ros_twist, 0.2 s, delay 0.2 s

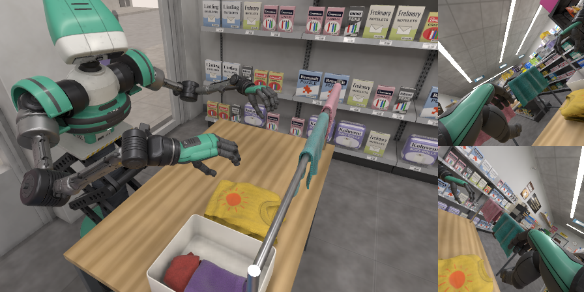R 691 -157 271, 37 41 -84, 55 63 55, 45, tips 15 17 124, 21 77 126, 4 77 125, -13 78 122, -27 79 109. L 670 241 238, 62 -44 -65, -53 37 -76, 45, tips 15 -17 124, 21 -76 126, 4 -77 125, -13 -77 122, -28 -79 109. Base. Camera 931 -619 666, -39 74 -55, 89 46 -2

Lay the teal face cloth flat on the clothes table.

right_twist: {linear: {x: 0.073, y: 0.056, z: 0.041}, angular: {x: 0.29, y: -0.31, z: -0.40}}
right_gripper: {position: 0.045}
right_thumb: {thumb_x: 0.000, thumb_y: 0.000, thumb_z: 0.000}
right_index: {index_x: 0.000, index_y: 0.000, index_z: 0.000}
right_middle: {middle_x: 0.000, middle_y: 0.000, middle_z: 0.000}
right_ring: {ring_x: 0.000, ring_y: 0.000, ring_z: 0.000}
right_little: {little_x: 0.000, little_y: 0.000, little_z: 0.000}
left_twist: {linear: {x: 0.091, y: -0.079, z: 0.063}, angular: {x: -0.14, y: -0.23, z: 0.24}}
left_gripper: {position: 0.045}
left_thumb: {thumb_x: 0.000, thumb_y: 0.000, thumb_z: 0.000}
left_index: {index_x: 0.000, index_y: 0.000, index_z: 0.000}
left_middle: {middle_x: 0.000, middle_y: 0.000, middle_z: 0.000}
left_ring: {ring_x: 0.000, ring_y: 0.000, ring_z: 0.000}
left_little: {little_x: 0.000, little_y: 0.000, little_z: 0.000}
cmd_vel: {linear: {x: 0.000, y: 0.000}, angular: {z: 0.00}}
